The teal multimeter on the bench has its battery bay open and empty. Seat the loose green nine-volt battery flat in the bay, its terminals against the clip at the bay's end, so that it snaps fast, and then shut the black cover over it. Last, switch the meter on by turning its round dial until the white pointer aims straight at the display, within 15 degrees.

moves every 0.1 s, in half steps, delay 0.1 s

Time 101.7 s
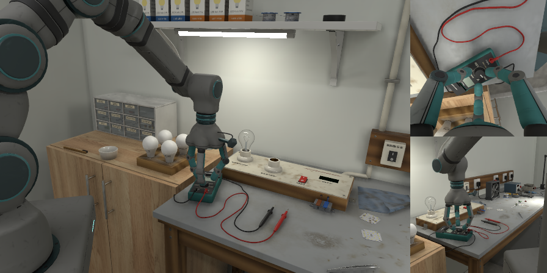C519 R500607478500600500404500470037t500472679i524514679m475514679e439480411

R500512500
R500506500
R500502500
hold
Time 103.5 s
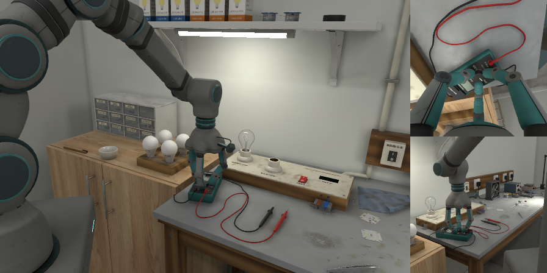C519 R500610477500600500402500480023t500480678i519511678m481511678e439480412

R500498500500586500500
R500498500500592500500
R500498500500594500500
R500498500500594500500
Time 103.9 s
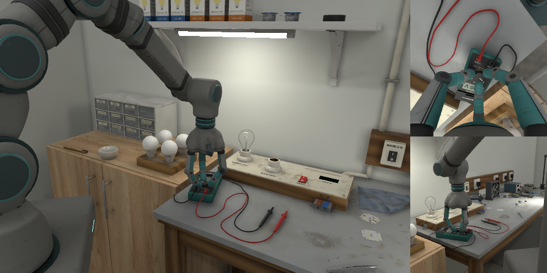C519 R500610477500600500411500545023t500480678i519511678m481511678e439480411

R500498500500594500500
R500500500500594500500
R502500501500586500500
R502498501500574500500
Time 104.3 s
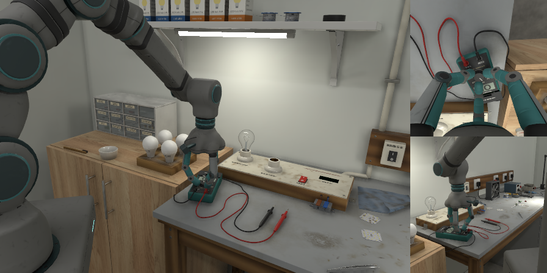C519 R500610477500600500469500595023t500480678i520510678m481511678e439480411

R500498500500546500500
Rm505495497
hold
hold
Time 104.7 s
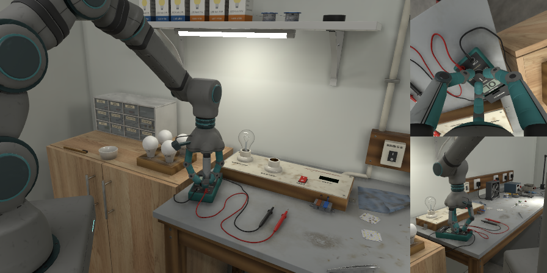C519 R500610477500600500489500599023t500479678i519511678m481511678e439480412

Rt500504498i494498497m504497497
Rt500502499i498499499m502499499
Rt500499500i501500500m499500500
Rt500497500i503501500m498501500
Rt500495500i504502500m496502500
R500500500t500493500i505503500m495503500
Rt500495500i503502500
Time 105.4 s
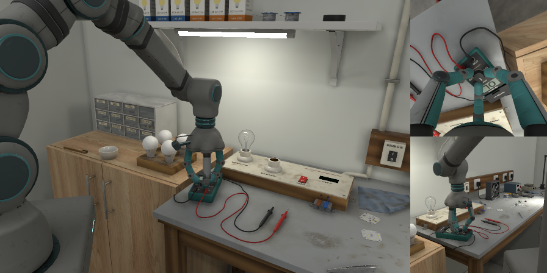C519 R500610477500600500489500599034t500474679i523513679m477513678e439480411

hold
R500498500
R500482500
R500462500
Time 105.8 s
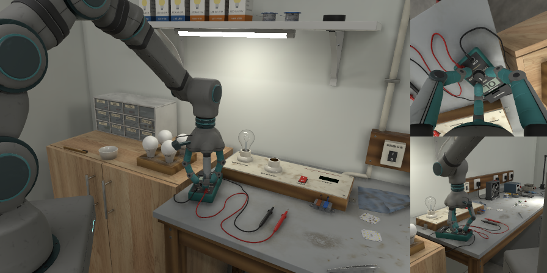C519 R500609477500600500489500599038t500472678i525514679m475514678e439480411

R500438500
R500422500
R500422500
R500434500
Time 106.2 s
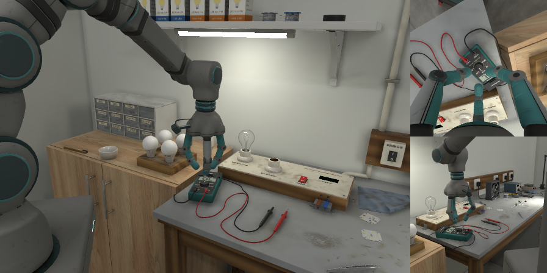C519 R500595477501600500489500599038t500471679i525514679m475514678e436476407

R498448499
R500456500
R500474500
hold
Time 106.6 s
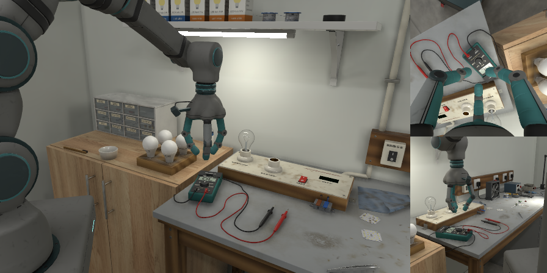C519 R500584477501600500489500599038t500471679i525514679m475514678e434473403

hold
hold
hold
hold
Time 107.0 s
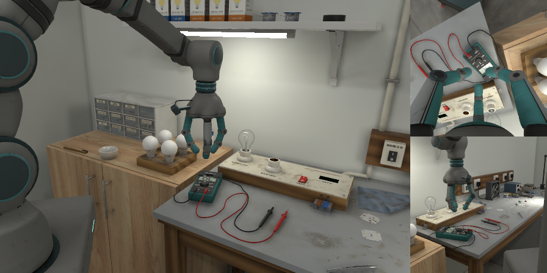C519 R500583477500600500489500599038t500471679i525514679m475514678e434473403

hold
hold
hold
hold
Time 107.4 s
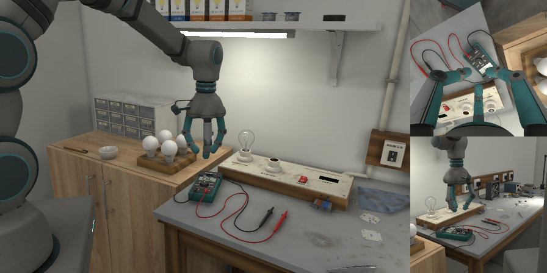C519 R500584477500600500489500599038t500471679i525514679m475514678e434473403

done
